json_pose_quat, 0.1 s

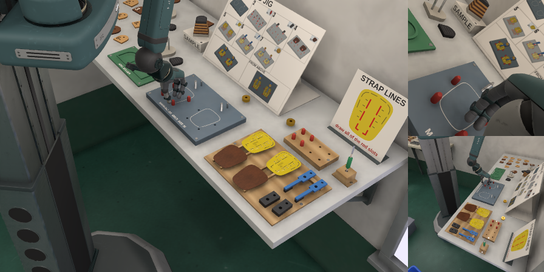R 241 327 870, 0 0 -100, 52 86 0, 21, tips 15 29 124, 24 65 125, 6 65 125. Base. Camera 444 -887 1823, -6 74 -67, 100 10 2
{"arm": {"position": [0.241, 0.327, 0.870], "rotation": [0.001, 0.269, 0.963, 0.001], "gripper": 0.021, "thumb": [0.015, 0.029, 0.124], "index": [0.024, 0.065, 0.125], "middle": [0.006, 0.065, 0.125]}, "base": [0.000, 0.000, 0.000]}

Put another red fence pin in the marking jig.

{"arm": {"position": [0.268, 0.320, 0.888], "rotation": [0.001, 0.303, 0.953, 0.001]}}
